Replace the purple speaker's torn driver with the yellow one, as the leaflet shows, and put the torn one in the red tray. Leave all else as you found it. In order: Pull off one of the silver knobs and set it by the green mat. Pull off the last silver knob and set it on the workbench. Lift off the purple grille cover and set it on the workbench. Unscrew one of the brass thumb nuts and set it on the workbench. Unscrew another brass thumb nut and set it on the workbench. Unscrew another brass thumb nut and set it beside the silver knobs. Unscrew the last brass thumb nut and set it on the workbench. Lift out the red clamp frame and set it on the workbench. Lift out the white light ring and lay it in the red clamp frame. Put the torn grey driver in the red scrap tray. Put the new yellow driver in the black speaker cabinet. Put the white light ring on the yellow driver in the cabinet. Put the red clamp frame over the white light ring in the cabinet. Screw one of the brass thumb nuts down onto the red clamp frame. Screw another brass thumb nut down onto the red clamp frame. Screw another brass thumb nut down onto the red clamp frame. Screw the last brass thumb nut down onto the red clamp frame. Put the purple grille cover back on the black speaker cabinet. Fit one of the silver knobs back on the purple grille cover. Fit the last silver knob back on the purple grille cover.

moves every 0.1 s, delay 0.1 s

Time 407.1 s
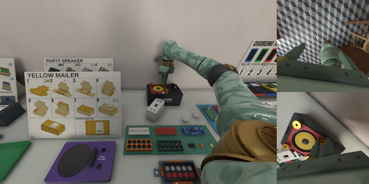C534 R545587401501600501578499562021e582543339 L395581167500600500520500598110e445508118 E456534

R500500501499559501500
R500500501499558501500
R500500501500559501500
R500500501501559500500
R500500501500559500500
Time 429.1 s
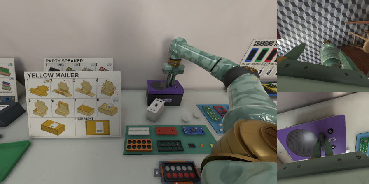C534 R552584391500600500600500502012e593544333 L395581167500600500520500598110e445508118 E456534

R501507500
R501509500
R501509500
hold
R501505500
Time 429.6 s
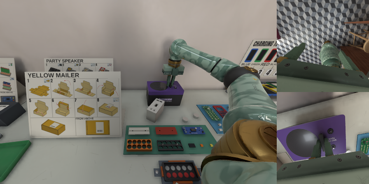C534 R552584391499600500600501502012e593544333 L395581168500600500520500598110e445508118 E456534

R501502500
R501501500
hold
hold
R500499500500500500500
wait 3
R500500500500500500514
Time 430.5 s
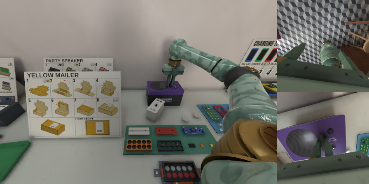C534 R551584391499600500600501502012e593544332 L395580167500600500520500598110e445508118 E456534

hold
hold
hold
hold
R501495500
R501489500500500499500
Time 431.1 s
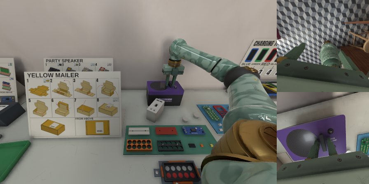C534 R551584391499600500600501502026e593544333 L395581167500600500520500598110e445508118 E456534

R501483499
R502480497500498500500
R512485486500484500500
R523493471500468500500
R531501461500458500500
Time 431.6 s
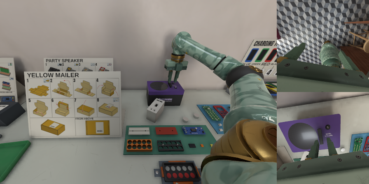C534 R556576385500600500597500525026e598543329 L395581167500600500520500598110e446508118 E456534

R534506458500453500516
R533512458499453499500e536508461
R532517458499454499500e531514461
R530525461499457500500
R529532464499460500500
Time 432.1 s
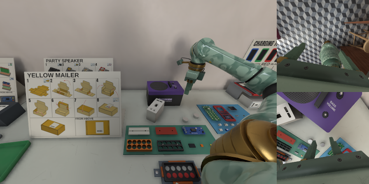C534 R573584364500600501548499588042e616549308 L395581168500600500520500598110e445508118 E456534

R525537468499465500500
R522538472500469500500e512532464 Le500500501
R516534479500477500500e506530471
R509528487500485500500e501525482
R504517494499493500500
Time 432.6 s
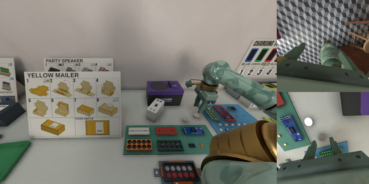C534 R583601351500600500501500600042e621563291 L395580167500600500520500598110e445508118 E456534

hold
hold
hold
R501508500501500499500
R501517500
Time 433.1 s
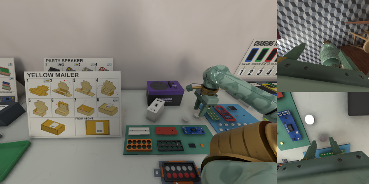C534 R584604351500600500499500600042e621565290 L395580167500600500520500598110e446508118 E456534

R500520500
R500518500e497514496
R500510500
hold
R500500500
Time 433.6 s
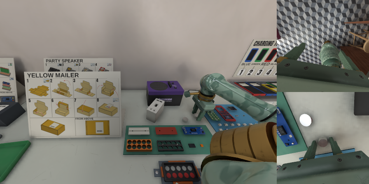C534 R583611351501600500499500600042e620570289 L395581167500600500520500598110e445508118 E456534

R500500500500499500460
R500500500500499500460
R500499500500500500460
hold
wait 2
R501494500
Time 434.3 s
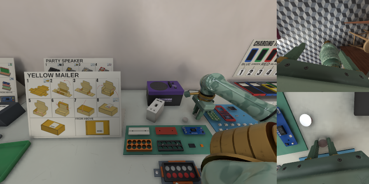C534 R583611351501600500498500600027e620570289 L395581167500600500520500598110e445508118 E456534

R500487500
R499475501
R497465504e503479510
R492458514e498476523
R486456523e493472534
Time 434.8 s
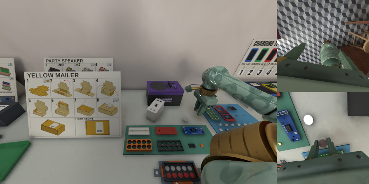C534 R583600352500600501498499600027e621561294 L395581167500600500520500598110e445508118 E456534

R481457530e487470539 Le499499501
R479461534e481474541
R477469538
R474477541
R472484544
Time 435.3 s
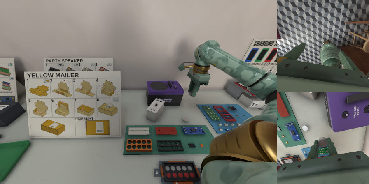C534 R572580370500600499498501600027e610547316 L395581167500600500520500598110e445508118 E456534

R472489546501500500500
R472493546
R474497543
R479501535
R486503525
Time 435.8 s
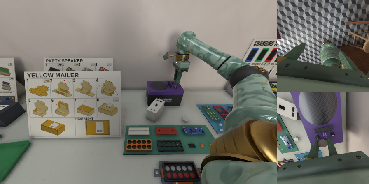C534 R557576393500600499498501600027e591541334 L395580167500600500520500598110e446508118 E456534

R494503513
R499501504
hold
hold
R506502500
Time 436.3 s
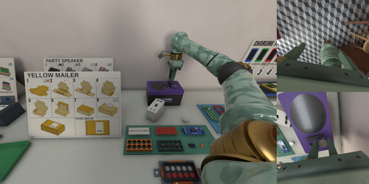C534 R554577398500600500498500600027e588541336 L395580167500600500520500598110e445508118 E456534

R511504501500500501500
R512505501
R509505500
R504505500
R501505500
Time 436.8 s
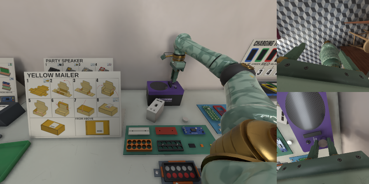C534 R559580398499600500498500600027e590542334 L395580167500600500520500598110e445508118 E456534

R501505500
R501505500
hold
hold
hold
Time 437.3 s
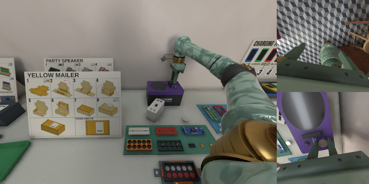C534 R559582398499600500498500600027e591542334 L395581167500600500520500598110e446508118 E456534

R501502500
R501505500
R501506500
R501506500
R501507500
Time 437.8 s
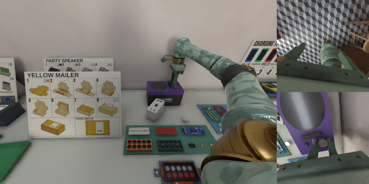C534 R559583398499600500498500600027e591543334 L395581168500600500520500598110e446508118 E456534

R501509500
hold
hold
R501504500
R501501500
R501500500
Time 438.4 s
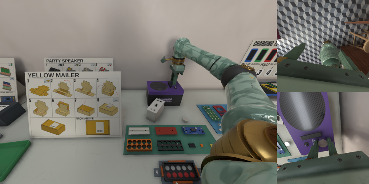C534 R559584398500600500498500600027e591543334 L395581168500600500520500598110e445508118 E456534

hold
hold
R501500500500500500510
hold
hold
hold
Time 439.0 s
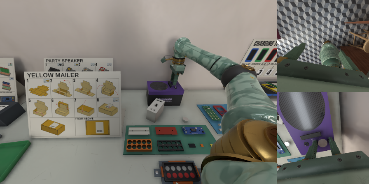C534 R559584398500600500498500600037e591543334 L395580167499600500520500598110e445508118 E456534

R500496500
R500490500
R500483498
R500479496
R502482485
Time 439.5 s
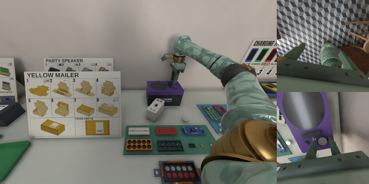C534 R559579398499600500498500600037e591542334 L395580167500600500520500598110e445508118 E456534

R505492466
R508501451
R508507445
R507512445499499500505e533514468
R507518446e530516467
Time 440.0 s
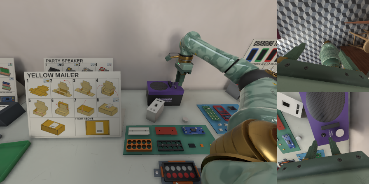C534 R562577377500600502498498600039e607546320 L395580167500600500520500598110e446508118 E456534

R507525449e527517467
R506531452
R505536456
R505539459
R504536467e512517472
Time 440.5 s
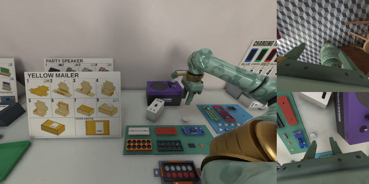C534 R565592352500600501497499600042e618554302 L395581167500600500520500598110e445508118 E456534

R503531478e506517481 Le501501500
R501521489
R500510496
hold
hold
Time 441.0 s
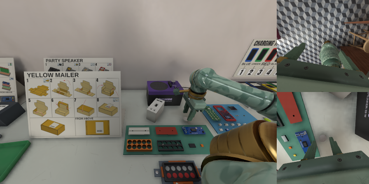C534 R566603344500600501497499600042e620559296 L395580167500600500520500598110e446508118 E456534

hold
R500508499499500500500
R499517499
R499519500
R500516500e499507498
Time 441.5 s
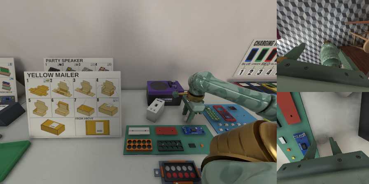C534 R566609344500600499497501600042e620560296 L395580167500600500520500598110e446508118 E456534

R500510500e499508498
Re499503500
hold
R500502500500500500460
R500502499500500500460
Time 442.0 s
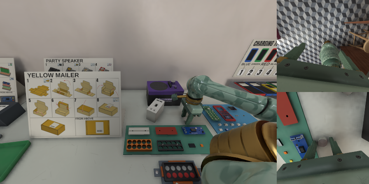C534 R566611344500600499497501600037e620561297 L395581167500600500520500598110e445508118 E456534

R501502500501500500463
hold
hold
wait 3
R500496500
R500489500
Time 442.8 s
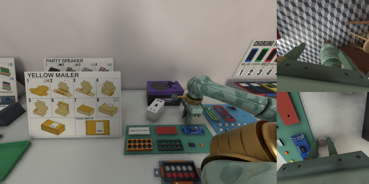C534 R566611344500600499497501600027e620561296 L395581167500600500520500598110e445508118 E456534

R500477502e500494504
R499467505
R496461516
R493459527
R491460535
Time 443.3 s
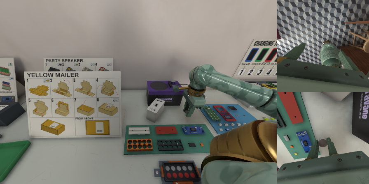C534 R565596349500600500497500600027e618553304 L395580167499600500520500598110e446508118 E456534

R489463538e480485536
R489466541
R489469543
R488477544
R488486544501499500500
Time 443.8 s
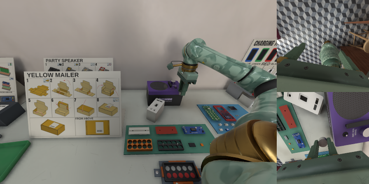C534 R559578370500600499497501600027e605545322 L395580167500600500520500598110e446508118 E456534

R491496537
R494501526
R497502514
hold
hold
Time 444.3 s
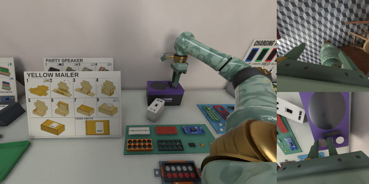C534 R555577384500600499496501600027e598543329 L395580167500600500520500598110e446508118 E456534

hold
R505502499
R510504499
R510506499
R507506500
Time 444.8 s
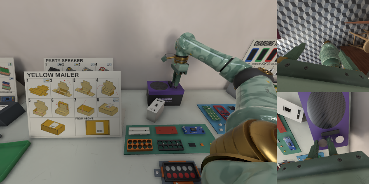C534 R558578384500600499496501600027e600543327 L395580167500600500520500598110e446508118 E456534

R503505500
R502505500
R501505500501500500500
R500505500
hold
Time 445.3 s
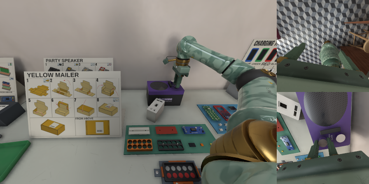C534 R559581384500600500496500600027e601544327 L395580167500600500520500598110e446508118 E456534

hold
hold
R500502499
R500504499
R501506500
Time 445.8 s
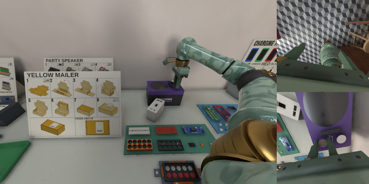C534 R559583384500600500496500600027e601544326 L395580167500600500520500598110e446508118 E456534

R500506500
R500508500
R500510500
hold
hold
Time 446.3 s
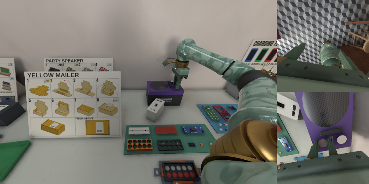C534 R559583384500600501496499600027e601544327 L395581168500600500520500598110e446508119 E456534

R500505500
R500502500
hold
R500501500
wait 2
R500500500
hold
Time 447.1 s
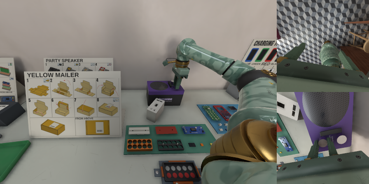C534 R559583384500600500496500600027e601544326 L395580167500600500520500598110e446508118 E456534

hold
hold
R500500500500500500510
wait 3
R500497500
R501491499
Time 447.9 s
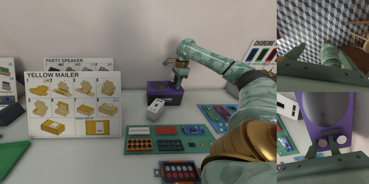C534 R559583384500600500496500600037e601544326 L395580167500600500520500598110e446508118 E456534

R501483499
R500476499
R500473494499500500500
R501475482
R502480470500500500540
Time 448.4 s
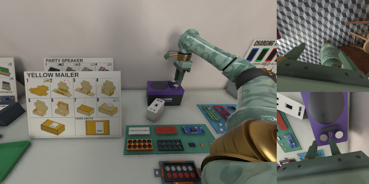C534 R559571380500600500496500600037e601543326 L395580167500600500520500598110e446508118 E456534

R504488463500500500540
R504494460499500500540
R503496459499500500537
R503496460
R503496465499500499500
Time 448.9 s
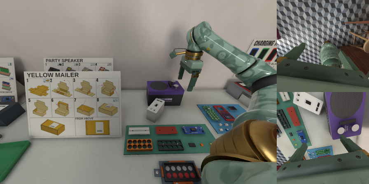C534 R561567361500600501496499600110e610544317 L395580167500600500520500598110e446508118 E456534

R502497474
R501499486
hold
hold
hold
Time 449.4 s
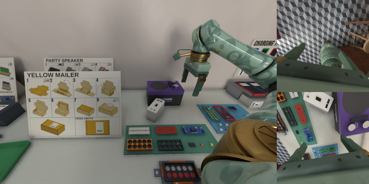C534 R561566354500600500496500600110e613542312 L395580167500600500520500598110e446508118 E456534

R500500499
hold
hold
hold
hold
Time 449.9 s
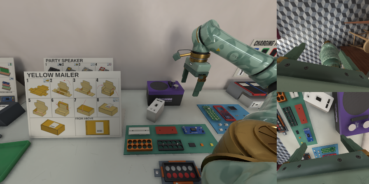C534 R561566354500600500496500600110e613542312 L395580167500600500520500598110e446508118 E456534

hold
hold
hold
hold
hold
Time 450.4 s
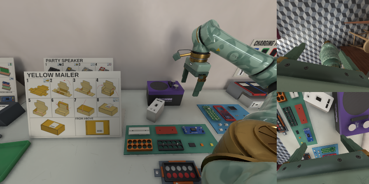C534 R561566354500600500496500600110e613542312 L395580167500600500520500598110e446508118 E456534

done
